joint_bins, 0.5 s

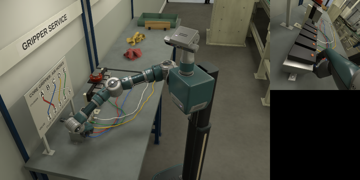R joints 81 14 -111 36 -91 104 -13, 612 -232 50, 6 -9 -99, -80 -60 0, 7, tips 13 38 123, 23 59 127, 6 61 126, -11 43 56, -22 42 51. Torso joints 764. Base. Camera 723 897 1164, -31 -75 -58, -91 41 -4

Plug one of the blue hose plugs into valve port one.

131 137 129 153 130 130 143 0 128 128 128 128 128 128 128 128 128 128 128 128 128 128 128 128 129 128 128
